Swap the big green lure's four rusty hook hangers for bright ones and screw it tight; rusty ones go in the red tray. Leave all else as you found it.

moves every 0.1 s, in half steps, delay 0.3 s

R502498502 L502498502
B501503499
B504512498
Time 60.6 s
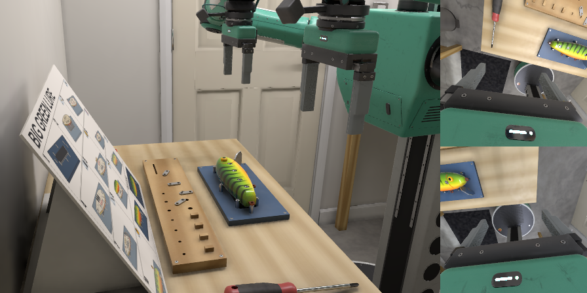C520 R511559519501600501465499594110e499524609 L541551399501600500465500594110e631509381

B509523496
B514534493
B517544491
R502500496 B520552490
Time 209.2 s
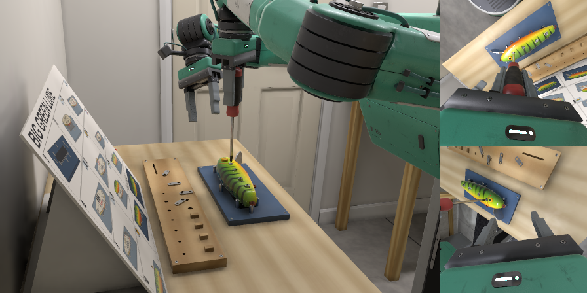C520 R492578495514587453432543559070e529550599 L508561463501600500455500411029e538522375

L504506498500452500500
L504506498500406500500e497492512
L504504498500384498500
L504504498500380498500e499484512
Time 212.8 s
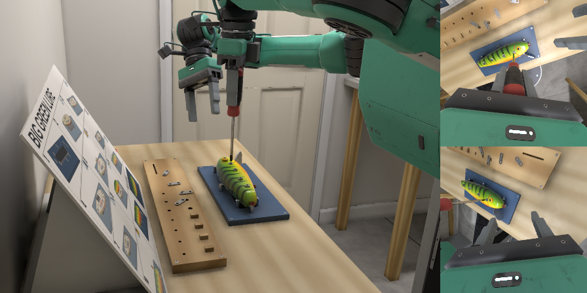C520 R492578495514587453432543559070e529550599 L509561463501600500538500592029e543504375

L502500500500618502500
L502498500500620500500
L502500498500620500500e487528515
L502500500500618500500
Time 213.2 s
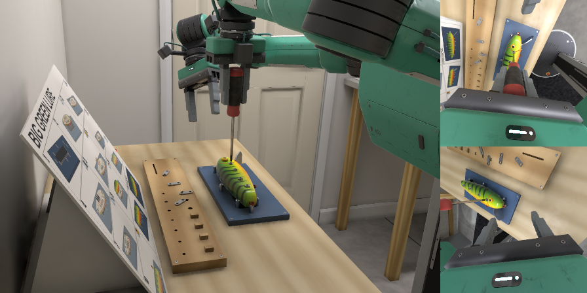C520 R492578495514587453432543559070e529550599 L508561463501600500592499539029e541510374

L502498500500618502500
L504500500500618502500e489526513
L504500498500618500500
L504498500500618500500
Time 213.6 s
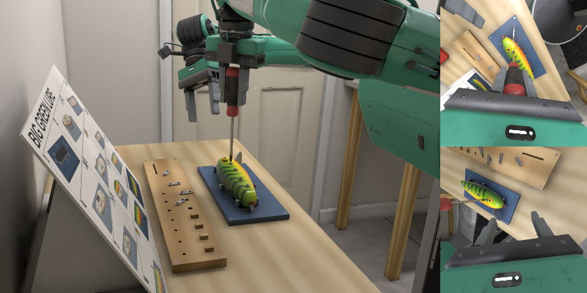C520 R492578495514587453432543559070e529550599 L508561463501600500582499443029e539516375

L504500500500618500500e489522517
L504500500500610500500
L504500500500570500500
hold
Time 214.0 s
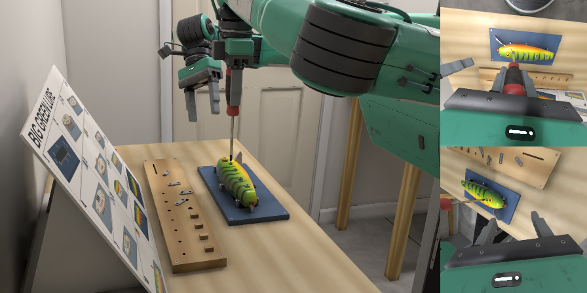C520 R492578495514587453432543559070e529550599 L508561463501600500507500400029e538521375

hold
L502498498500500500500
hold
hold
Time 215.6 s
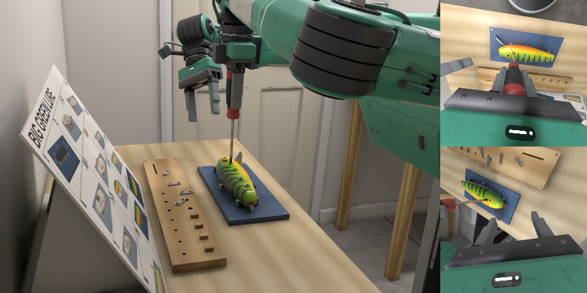C520 R492578495514587453432543559070e529550599 L508563463500600500522500402029e538520375

L506504498500380500500e501482512
L504504498500380498500
L504504498500380498500e499482516
L504504498500380498500
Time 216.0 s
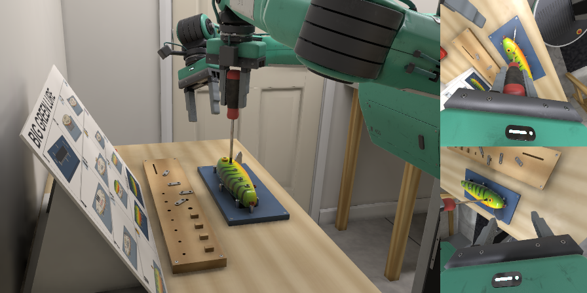C520 R492578495514587453432543559070e529550599 L508563463500600500594500466029e539516374

L506504498500380500500e501478514
L506504498500380500500
L504504498500380498500e501478518
L504504498500380498500
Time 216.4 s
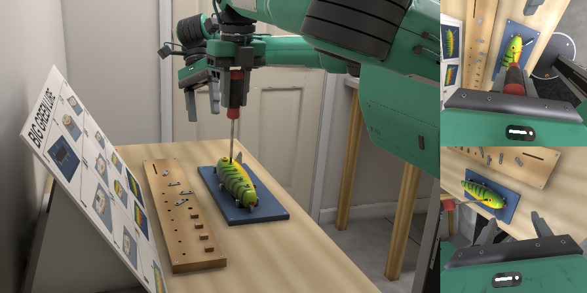C520 R492578495514587453432543559070e529550599 L508563463500600500585500552029e541510375

L504504498500382498500e504474522
L504504498500382498500
L504504498500380498500
L506504498498380500500e504470526
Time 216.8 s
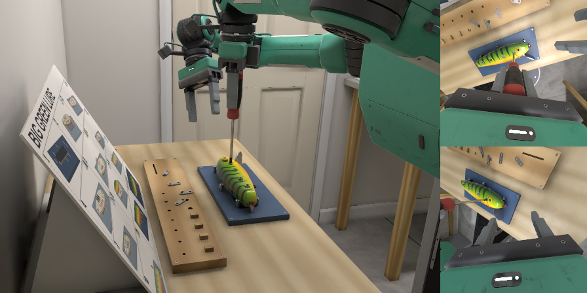C520 R492578495514587453432543559070e529550599 L509563463500600500524500597029e543504375

L506504498498382500500
L504502498498390498500e506470528
L504496498500430498500
L504488498498482498500
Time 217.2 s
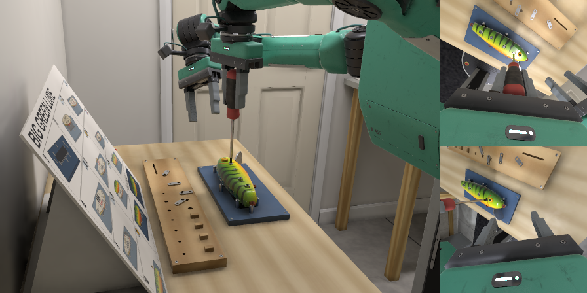C520 R492578495514587453432543559070e529550599 L509563463500600500431500572029e546496377

L506488498498544498500
L506494498500594500500
L504500498500614500500e476544500
L502500498500618500500
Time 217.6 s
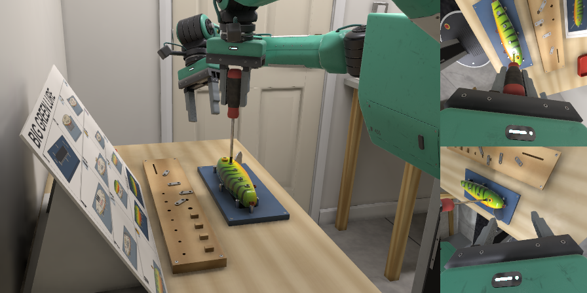C520 R492578495514587453432543559070e529550599 L509562463501600500404501529029e548491379

L502500498500618500500e478542506
L504500498500618500500
L504498498500618500500e481540508
L504500498500618500500
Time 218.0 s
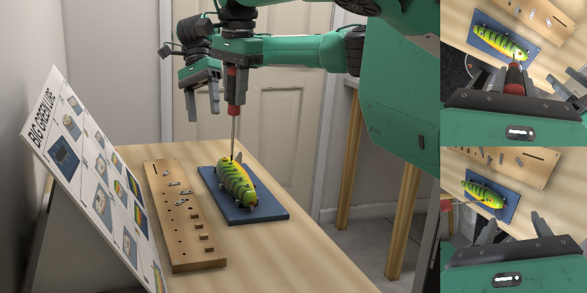C520 R492578495514587453432543559070e529550599 L509561463501600499453501588029e545498376

L502500498500620500500e483536509
L502500498500620500500
L502500500500618500500e485532513
L502500500500618500500
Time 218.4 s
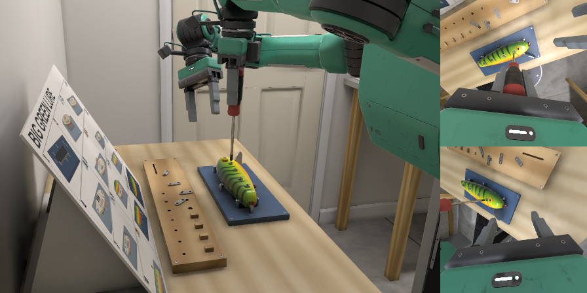C520 R492578495514587453432543559070e529550599 L509561463501600499539500592029e543506375

L502498500500618500500
L504500498500618500500e487528513
L504500498500618502500
L504500500500620502500
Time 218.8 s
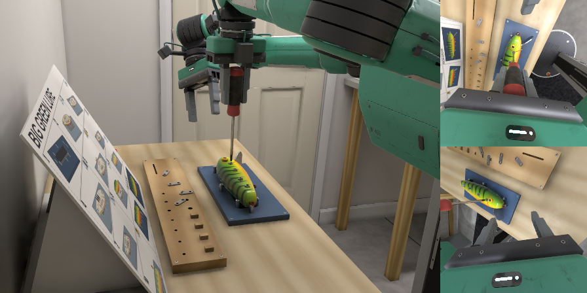C520 R492578495514587453432543559070e529550599 L508561463501600500596499528029e541512375

L502500500500620500500e487526517
L502500500500618500500
L502498498500618500500e491520513
L504500498500620500500
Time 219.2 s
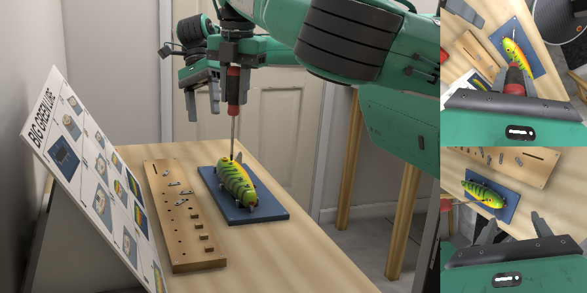C520 R492578495514587453432543559070e529550599 L509561463500600500582500443029e539517375

L504500500500618500500
L504500500500610500500e491522515
L504500500500568500500
L504498500500524500500
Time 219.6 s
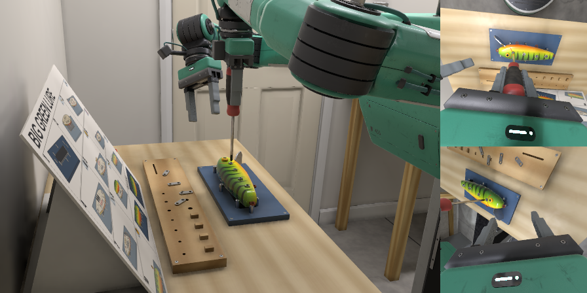C520 R492578495514587453432543559070e529550599 L508561463501600499518499402029e538521375

hold
hold
L504504498502500502500
L504508498
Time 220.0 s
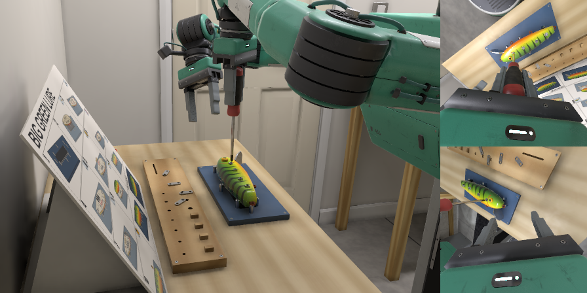C520 R492578495514587453432543559070e529550599 L508561463501600499456500410029e537524376

L502510498500502500500
L502508498500492500500
L504506498500450500500e497498510
L504504498500406498500
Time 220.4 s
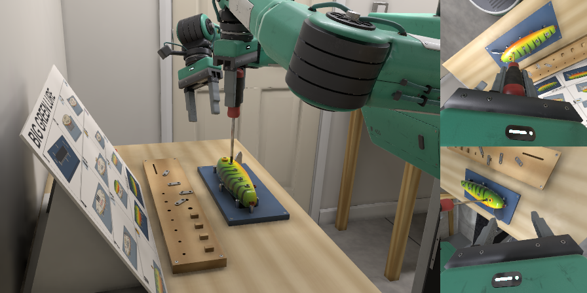C520 R492578495514587453432543559070e529550599 L509562463500600500455500411029e537525375

L504504498500386498500e497488514
L504504498500382498500
L504504498500380498500e499488510
L504504498500380498500
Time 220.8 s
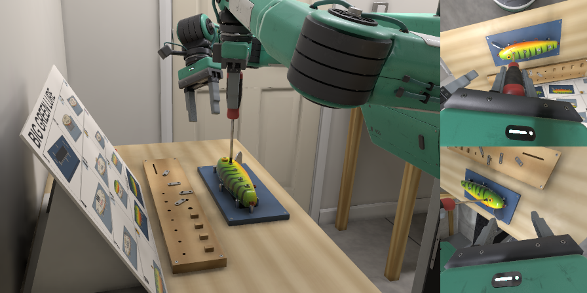C520 R492578495514587453432543559070e529550599 L508563463500600500500500400029e538524375

L504504498500380500500e499484512
L504504498500380500500
L504504498500380500500e499484514
L504504498500380498500
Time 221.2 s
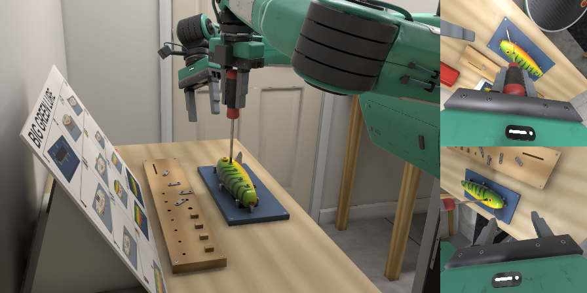C520 R492578495514587453432543559070e529550599 L508563463500600500570500429029e538520375

L504504498500380498500e499484514
L504504498500380500500
L504504498500380500500e501478514
L504504498500380500500
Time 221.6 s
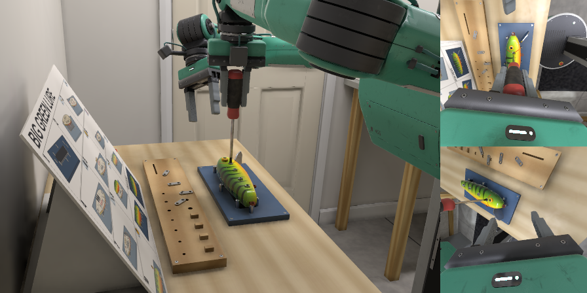C520 R492578495514587453432543559070e529550599 L508563463500600500600500510029e540515375

L504504498500380500500e501480516
L504504498500380500500
L504504498500380498500e503474518
L504504498500380498500
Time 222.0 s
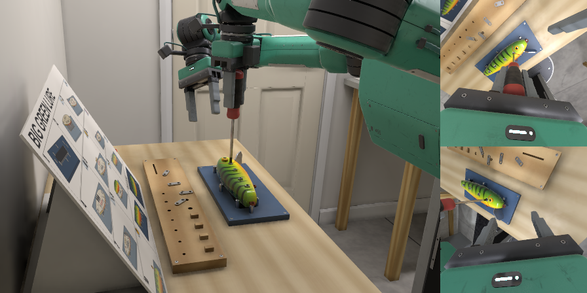C520 R492578495514587453432543559070e529550599 L509563463500600500545500589029e541509375

L504504498498380500500
L504504498498380500500e504472524
L504504498500378498500
L504502498500388498500e506472526
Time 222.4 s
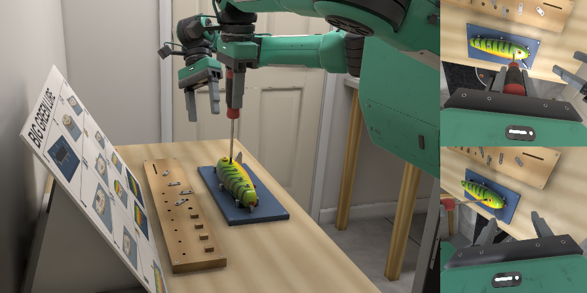C520 R492578495514587453432543559070e529550599 L509563463501600500459500591029e544502375

L504496498498430500500
L506488498498482500500
L506488498498544500500
L504494498500594500500
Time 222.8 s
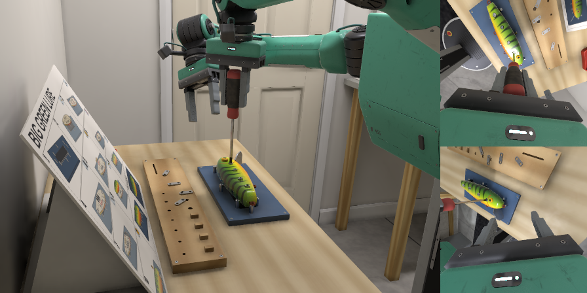C520 R492578495514587453432543559070e529550599 L508562463501600500405501532029e547495377

L502500496500614498500e476544504
L502500496500618498500
L504498498500618500500
L504500498500618502500e481538508
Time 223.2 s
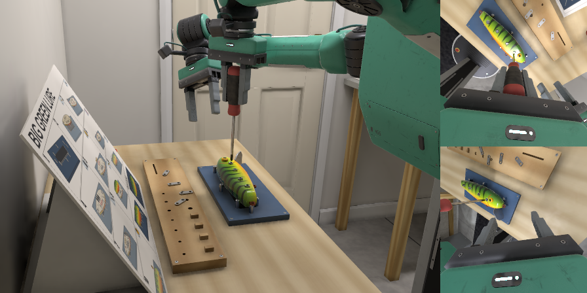C520 R492578495514587453432543559070e529550599 L509561463501600500427501568029e546497377

L504500498500618500500
L504500500500618500500e483534511
L502500500500618500500
L502500498500618500500
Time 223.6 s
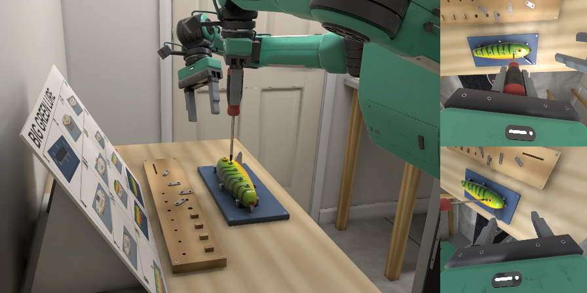C520 R492578495514587453432543559070e529550599 L509561463501600499506501600029e543504375

L502500498500618500500e485532513
L502500498500620500500
L502498500500620502500e487526515
L504500500500618500500
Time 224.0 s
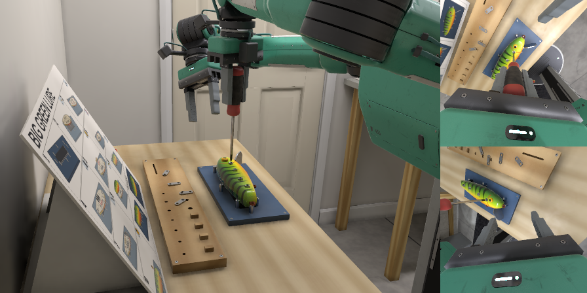C520 R492578495514587453432543559070e529550599 L509561463501600499582499558029e541511375

L504500500500618500500e489526513
L502500498500618500500
L502500500500618502500
L504500500500618502500e491522513
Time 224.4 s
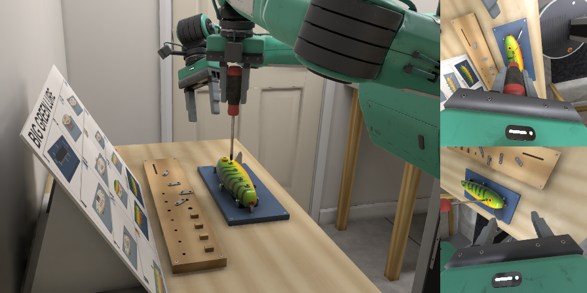C520 R492578495514587453432543559070e529550599 L508561463501600500596499473029e539516375

L504500500500618500500
L504498500500618500500
L504500500500618500500e495504512
L504500500500612500500e501482508
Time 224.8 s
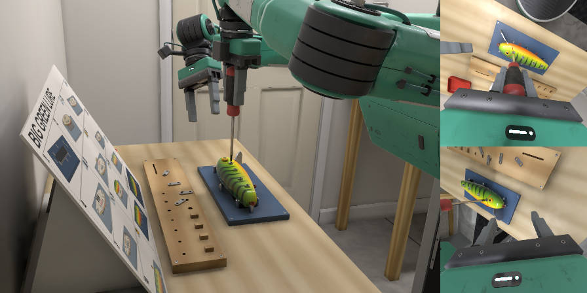C520 R492578495514587453432543559070e529550599 L508561463500600500539500408029e538521375

L504498498500570500500
L504498498
hold
L502498498500500500500
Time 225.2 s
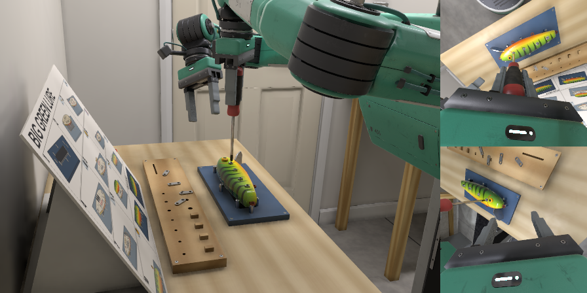C520 R492578495514587453432543559070e529550599 L508561463501600499459500409029e538521375

hold
L504500500
L502504500
L502508500
L502510500
